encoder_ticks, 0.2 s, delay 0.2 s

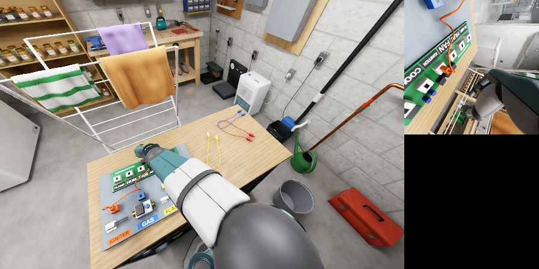R joints -101 29 102 -6 -72, -37 669 142, 46 64 -61, -86 48 -14, 14, tips 15 27 124, 15 67 125, 6 44 75. Torso joints 579. Base. Head 58 52. Camera -20 248 683, 33 52 -79, 85 -53 0
902,2374,3206,1982,1228,14,15,27,124,15,67,125,6,44,75,579,0,0,2048,2708,2640

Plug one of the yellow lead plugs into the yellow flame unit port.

903,2375,3204,1983,1228,14,15,27,124,15,67,125,6,44,75,579,4,0,2024,2707,2639
